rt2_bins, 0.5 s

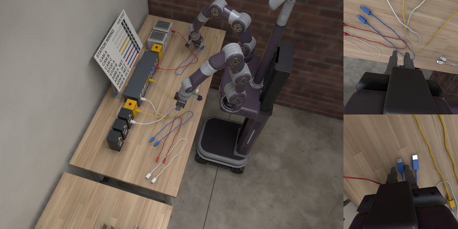R 399 -364 28, -8 -34 -94, -97 26 -1, 25. L 352 308 180, 21 0 -98, 1 -100 0, 21. Base. Camera 133 1184 1551, 15 -50 -85, -96 -29 0

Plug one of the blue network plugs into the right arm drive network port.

0 129 128 118 128 128 128 188 128 128 128 128 128 128 199 128 128 128
